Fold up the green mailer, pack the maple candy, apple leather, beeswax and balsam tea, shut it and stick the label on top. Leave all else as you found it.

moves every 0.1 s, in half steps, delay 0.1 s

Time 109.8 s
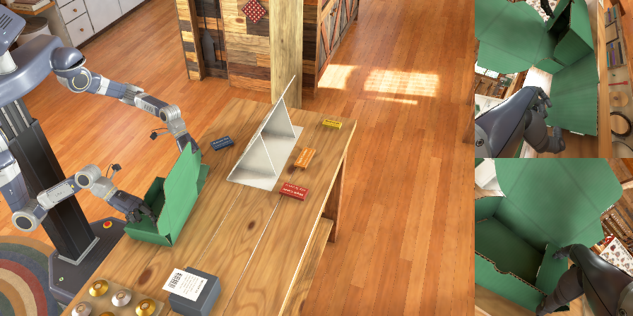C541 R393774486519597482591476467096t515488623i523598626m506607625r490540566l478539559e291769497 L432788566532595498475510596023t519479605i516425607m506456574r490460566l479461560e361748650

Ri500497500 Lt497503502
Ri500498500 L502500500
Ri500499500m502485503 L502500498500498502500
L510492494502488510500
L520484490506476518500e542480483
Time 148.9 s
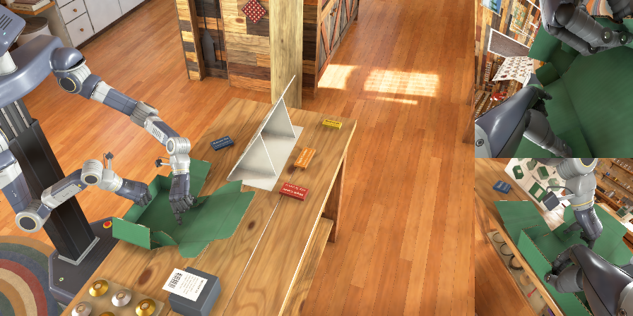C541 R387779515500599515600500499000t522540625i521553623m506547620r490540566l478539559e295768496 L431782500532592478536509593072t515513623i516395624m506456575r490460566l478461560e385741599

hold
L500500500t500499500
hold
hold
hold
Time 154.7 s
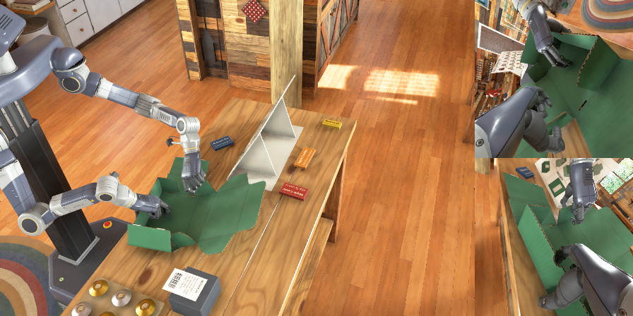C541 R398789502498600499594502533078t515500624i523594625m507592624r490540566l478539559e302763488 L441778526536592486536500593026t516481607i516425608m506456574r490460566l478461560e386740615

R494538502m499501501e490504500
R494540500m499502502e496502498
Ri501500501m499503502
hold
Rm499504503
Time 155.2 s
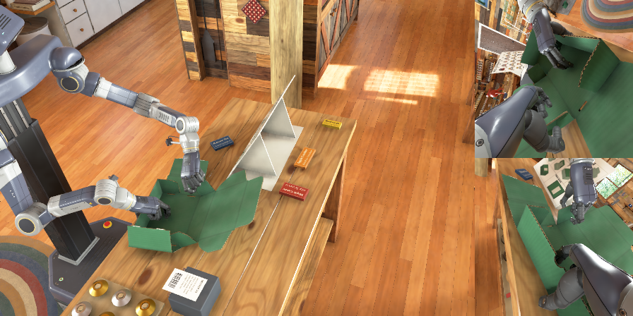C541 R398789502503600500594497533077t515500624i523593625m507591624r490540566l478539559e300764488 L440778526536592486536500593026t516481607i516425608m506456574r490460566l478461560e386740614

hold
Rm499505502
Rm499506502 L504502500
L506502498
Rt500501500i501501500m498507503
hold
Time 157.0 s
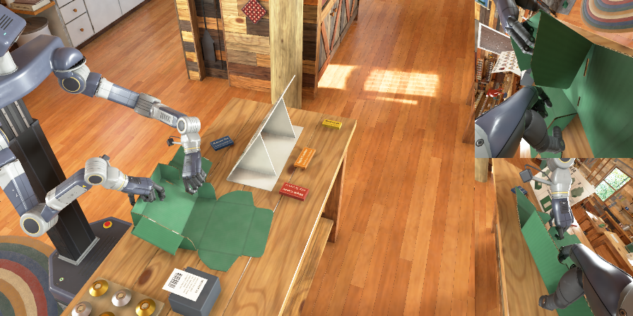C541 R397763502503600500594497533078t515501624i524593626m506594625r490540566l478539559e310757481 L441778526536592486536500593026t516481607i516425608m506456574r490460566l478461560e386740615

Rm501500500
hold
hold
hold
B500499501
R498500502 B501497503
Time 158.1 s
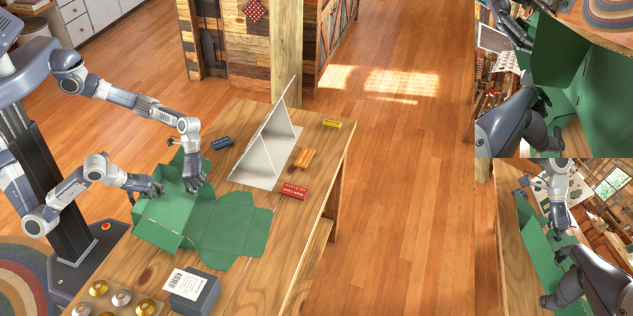C541 R397762503503600500594497533078t515501624i524593626m507594625r490540566l478539559e311758479 L441778527536592486536500593026t516481607i516425608m506456574r490460566l478461560e384740613

R494500504500504500500 L498498498500504500500 B502489511
R494498506500504500500 L498498500500504500500 B503488512
R494498508500504500500 L498498502500504500500 B503487512
R494500508500506500500 L498500500500506500500 B503486513
R494500510500506500500 L496500500500506500500 B503485514
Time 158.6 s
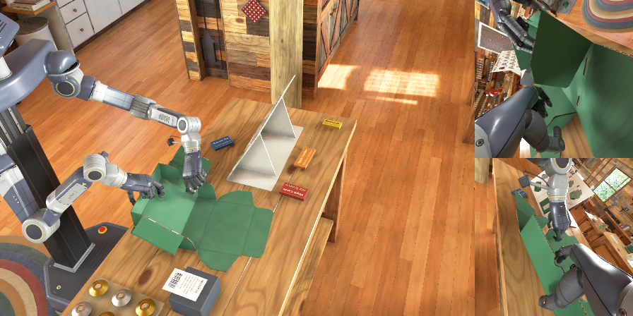C541 R397762503503600500594497533078t515501624i524593626m507594625r490540566l478539559e313759475 L442778527536592486536500593026t516481607i516425608m506456574r490460566l478461560e381739610

R492498508500506500500 L496498500500504500500 B503485515
R492498508500506500500 L498498500500504500500 B503484515
R494500510500506500500 L498498502500506500500 B503484515
R494500508500506500500 L496500500500506500500 B503484515
R492500510500504500500 L496500500500506500500 B503484515
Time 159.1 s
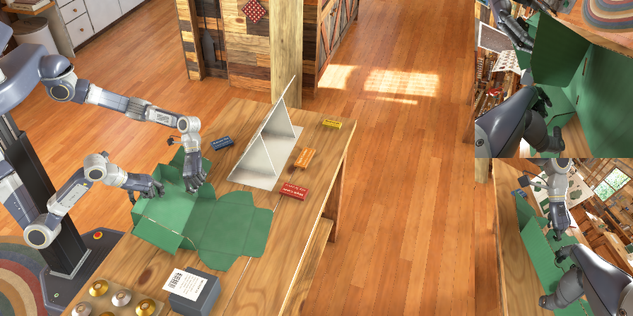C541 R397762503503600500594497533078t515501624i524593626m507594625r490540566l478539559e316760469 L441778527536592486535500594026t516481607i516425608m506456574r490460566l478461560e377739606

R492500510500504500500 L498498500500506500500 B503484515
R492500510500506500500 L498498500502506500500 B503485515
R494498508500506500500 L498498500502506498500 B503485515
R494498508500506500500 L498498502500506498500 B503485514
R494498508500504500500 B503486513
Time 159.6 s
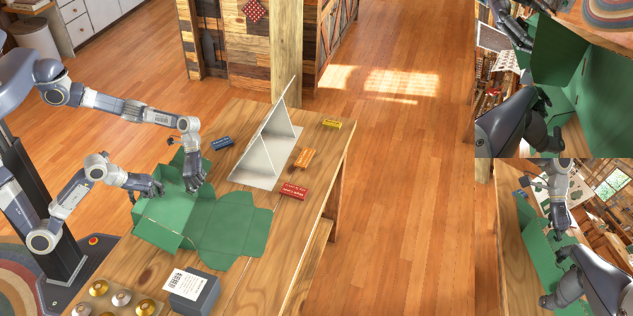C541 R397762503503600500594497534078t515501624i524593626m507594625r490540566l478539559e319760464 L442778528537592487535500594026t516481607i516425608m506456574r490460566l478461560e373738602

R494500508500504500500 L496498500500504500500 B503487513
R494500508500504500500 L498500500500504500500 B503488512
R494498506500504500500 L498500502500504500500 B502489510
R496498504500504500500 L498498502500504500500 B502490509
R494500506 B502492508
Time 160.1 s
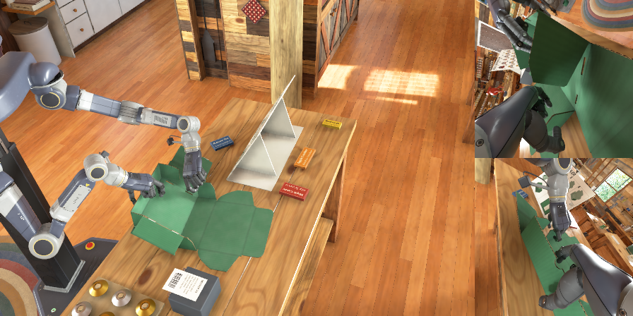C541 R398762503503600500594497534078t515501624i524593626m507594625r490540566l478539559e322761460 L442778528537592487535500594026t516481607i516425608m506456574r490460566l478461560e371737599

R494500504500502500500 L498498500500502500500 B501493507
R496500504 L498500500 B501494506
R496498504500502500500 L496498500500502500500 B501496504
B501497502
hold
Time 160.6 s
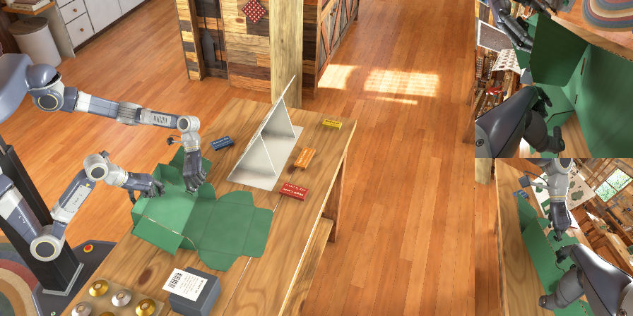C541 R398762504503600500594497534078t515501624i524593626m507594625r490540566l478539559e323761459 L442778528536592487534500594026t516481607i516425608m506456574r490460566l478461560e370737598

hold
hold
R498518502
R498538504
R498550502
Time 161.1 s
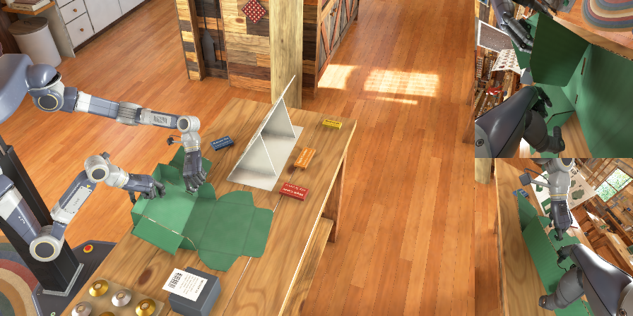C541 R398766504503600500594497534078t515501624i524593626m507594625r490540566l478539559e321763460 L442778528536592487534500594026t516481607i516425608m506456574r490460566l478461560e370737598

R496554500
R492552500
R490548502
R488546504
R488542502t500499500
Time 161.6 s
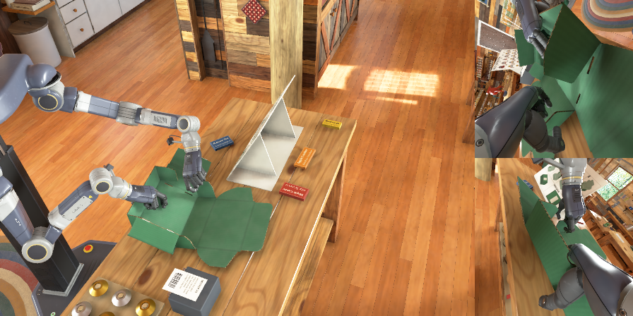C541 R396780505503600500594497534078t515501624i524593626m507594625r490540566l478539559e310767463 L442778528536592487534500594026t516481607i516425608m506456574r490460566l478461560e370737598

R492538500
R494534500
R496530500
R498528500
R498528500
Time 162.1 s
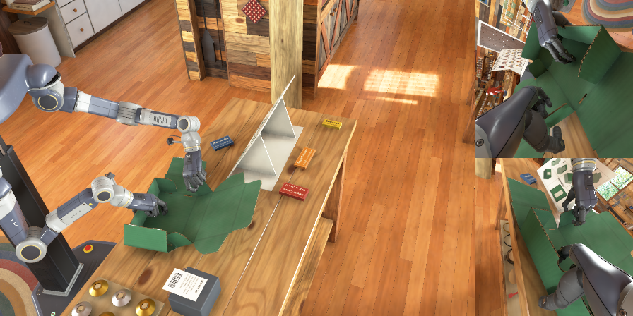C541 R395789505504600500594497534078t515500624i524593626m507593625r490540566l478539559e304769465 L442778528536592487534500594026t516481607i516425608m506456574r490460566l478461560e370737598

R496532500
R496534500t501501501
Rm500501501
Rt501502501
hold
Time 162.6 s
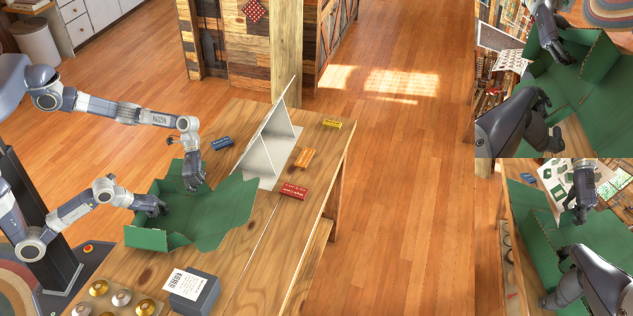C541 R396789505504600500594496534079t515498624i524593626m506592625r490540566l478539559e305769465 L441778528537592487534500594026t516481607i516425608m506456574r490460566l478461560e370737597

Rt501503500m500502501 L500500500500498500500t501496500i501504500
R494534498498500508500m500503501 L498498500500490500500i501505500
R496534500498500512500t501504500 L496498502500482502500i501505500
Rm499503502 L496498502500478502500t500498499i500505500
L498500504500478502500i500505500
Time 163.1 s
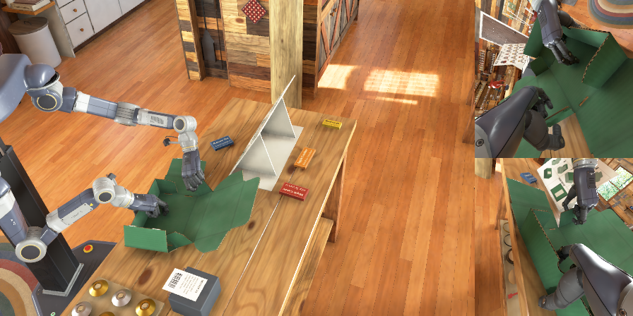C541 R396789505503600500594497534077t515500624i524593625m506592624r490540566l478539559e306769465 L440777529537592491523500597019t517477607i517431608m506456574r490460566l478461560e368739599

Ri500501500 L500502502500486502500t500497500i500505500
R494534498m500504503 Lt501497500i501505500
Lt501496500i501505500
Rt500503501i501501500m500505503 Lt501496500i501505500
Rt500503501 Lt500496500i500505500
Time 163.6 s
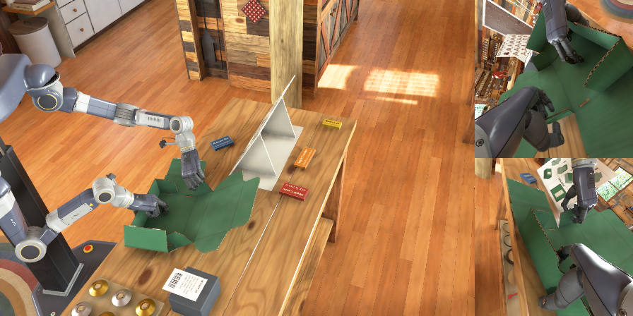C541 R396789505504600500594497534077t515500624i524593625m506592625r490540566l478539559e305769465 L440778529537593493517500599010t517473606i518439608m506456574r490460566l478461560e367740600

Rm499506503 Lt500496500i500505500
Lt500496500i500505500
Lt500496500i501505500
Ri499500500m499507503 Lt500496500i501505500
Lt500496500i500505500
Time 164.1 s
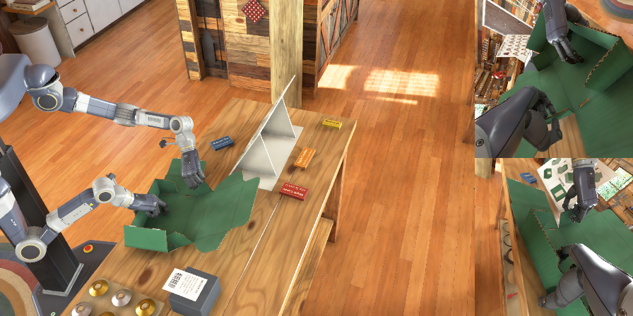C541 R396789505503600500594497534077t515500625i524594625m506592625r490540566l478539559e305769465 L440778529537593493517500599000t517466607i519446608m506456574r490460566l478461560e367740600

Rm499508503 Lt500496500
Lt500500499i500501499
Lt501494496i502507495m500500498r500500498l501500498
Rm500509502 Lt502489493i503512491m500500497r500500497
Lt502486491i503514490m500500497r500500497l501500497
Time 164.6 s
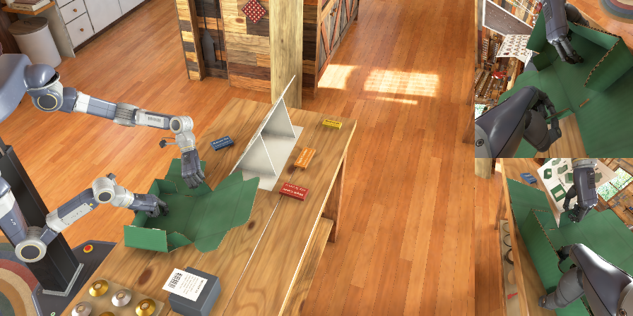C541 R396789505504600500594497535077t515500625i523594625m506592625r490540566l478539559e305769465 L440778529537593493517500599000t518464606i520449608m506456573r490460565l479461558e367740600

Lm500500497r500500497l501500497
Rm499509503 Lt502485492i503515490m500500497r500500497
Lm500500497r500500497l501500498
Rm499510503 L500500500502500500500m500500497r500500497l500500498
Rt499502500 L492498498504498500500m500500497l500500498
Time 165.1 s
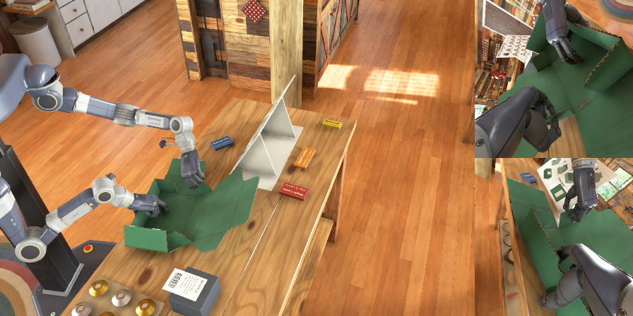C541 R396789505504600500594497534077t515501625i523594625m506592625r490540566l478539559e305769465 L440778529537593493518500598000t517464606i519449608m506455569r490460561l479461555e367740600

L482500498512494502500t502485491m500500497r500499497l500500498
L474502499520492504500
Rm499511502 L470506501526492505500m500500497r500499498l500499498
L468510505528490505500
Rt499502500m499512502 L474510505522492502500
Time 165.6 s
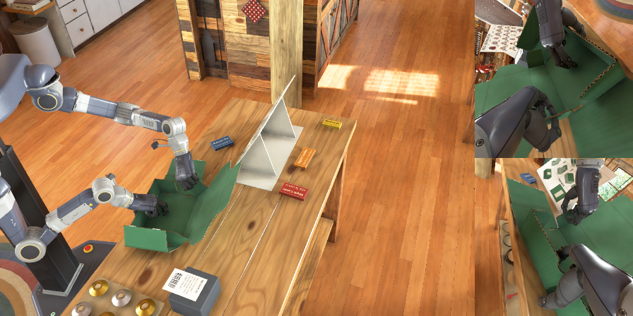C541 R396789505504600500594496534077t515501625i523594625m506592625r490540566l478539559e305769465 L433778530535593513511482598000t518465607i519449608m507455565r490459557l479460552e368739601

Rt499501500 L488506506512496502500t502484490m500500498r499499499l500499499
hold
hold
Rm499512502 Lt501483489i503514490m500500499r500498499l500499500
L492504504508496502500t502477484i504519485
L480512508520492502500t503476482i505520483e508488500
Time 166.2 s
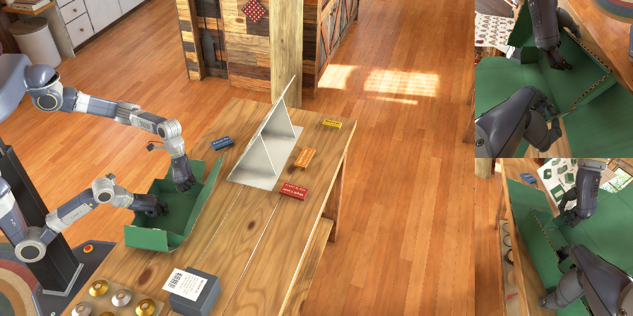C541 R396789505504600500594496534077t515501624i523594625m506593625r490540566l478539559e305769465 L431779530534592518510477597000t518465607i519449608m507455563r490457556l478458551e369738600

Rm499512502 L478514510520492502500t503476482
L488508506512496502500
Rm499508502 L496504504
Rt500502500m499506501 L498502502
Rt500507500i500497500m499498500r500500499l501500499
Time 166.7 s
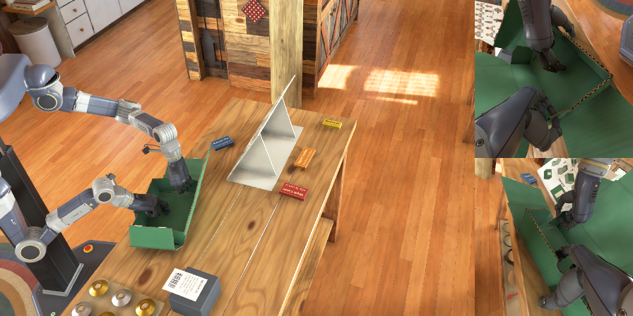C541 R396789505504600500594496535081t515500624i523594625m507599625r490540566l478539559e305769465 L428781532532590529506468594000t519464607i519449608m507455563r490457556l478458551e370737600

Rt500510500i500496500m499495500r500500497l501500497
Rt500509501m499494501
Rt500510501i500495501m499493501r500500497l500500497 Lt501476481m499502506r500501508l502501507
Rr500500497l500500498 Lm499500509
Rt500508501i500496501m499495501l500501498 Lm499499509r499501508l500501507
